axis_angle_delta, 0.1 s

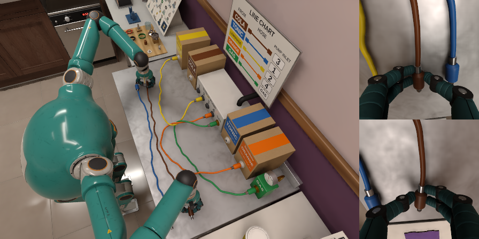R 374 -433 22, 0 -20 -98, 100 -4 1, 13, tips 0 -13 143, 12 16 145, -12 18 146. L 407 291 21, 5 19 -98, -95 30 1, 13, tips 0 15 144, 12 -14 145, -12 -16 146. Base. Camera 263 -603 995, 20 51 -83, 93 -36 0

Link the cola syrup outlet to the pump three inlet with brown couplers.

right position: 0.5 1.5 2.8; rotation: 0.00 0.00 1.00 4.5; gripper: 0.0; thumb: 0.0 2.3 -1.1; index: 0.0 -1.8 -0.7; middle: 0.0 -2.6 -1.2
left position: 0.0 -0.5 2.4; rotation: 0.00 0.00 -1.00 2.5; gripper: 0.0; thumb: 0.0 -2.7 -1.5; index: 0.0 2.3 -1.1; middle: 0.0 2.6 -1.2
